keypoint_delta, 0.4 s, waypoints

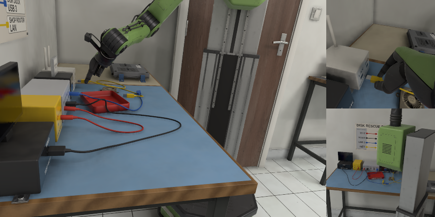R -276 225 920, -46 89 -5, -18 -4 98, 3, tips 15 34 124, 16 59 125, 7 45 64, -10 42 58. Base. Camera 268, 3 33 95, 100 -10 0

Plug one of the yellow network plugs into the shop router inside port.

R497500500500500504502500495t500505499i501494498m500500501r500500500 B500500500
